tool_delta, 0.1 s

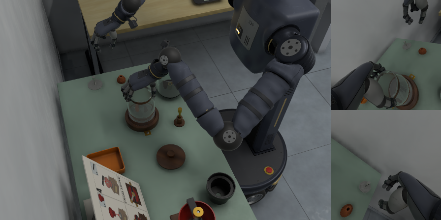R -241 956 1112, -13 99 -4, -94 -14 -31, 32, tips 15 23 124, 24 70 125, 6 70 125, -10 40 66, -21 39 60. L -82 964 867, 0 100 0, 100 0 -3, 76, tips 15 -1 124, 21 -93 125, 4 -93 125, -12 -87 122, -27 -90 109. Camera 1107, 1 77 63, 100 -1 0

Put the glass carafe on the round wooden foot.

R500500500500500500501t500500500i499500500m500500500r500500500l501500500 L501500509500500500485t500477499i499512501m501507499r500503500l500500500
